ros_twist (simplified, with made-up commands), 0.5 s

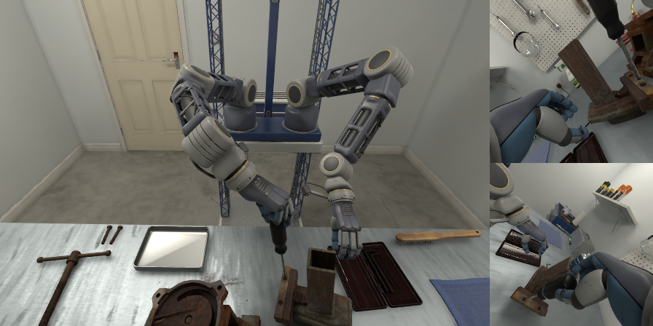R 869 -34 269, 1 20 -98, 45 87 18, 14, tips 12 21 104, 12 58 105, 5 38 53, -9 36 47. L 838 133 131, 42 -7 -90, -90 -9 -42, 30, tips 13 -18 105, 18 -61 105, 3 -60 105, -10 -61 102. Camera 1237 -98 667, -82 -1 -57, -2 100 0

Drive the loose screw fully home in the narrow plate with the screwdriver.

right_twist: {linear: {x: -0.001, y: -0.001, z: -0.003}, angular: {x: -0.01, y: -0.06, z: 0.29}}
right_gripper: {position: 0.000}
right_thumb: {thumb_x: 0.000, thumb_y: 0.000, thumb_z: 0.000}
right_index: {index_x: 0.000, index_y: 0.000, index_z: 0.000}
right_middle: {middle_x: 0.000, middle_y: 0.000, middle_z: 0.000}
right_ring: {ring_x: 0.000, ring_y: 0.000, ring_z: 0.000}
left_twist: {linear: {x: 0.001, y: 0.000, z: 0.001}, angular: {x: 0.00, y: 0.00, z: 0.00}}
left_gripper: {position: 0.030}
left_thumb: {thumb_x: 0.000, thumb_y: 0.000, thumb_z: 0.000}
left_index: {index_x: 0.000, index_y: 0.000, index_z: 0.000}
left_middle: {middle_x: 0.000, middle_y: 0.000, middle_z: 0.000}
left_ring: {ring_x: 0.000, ring_y: 0.000, ring_z: 0.000}
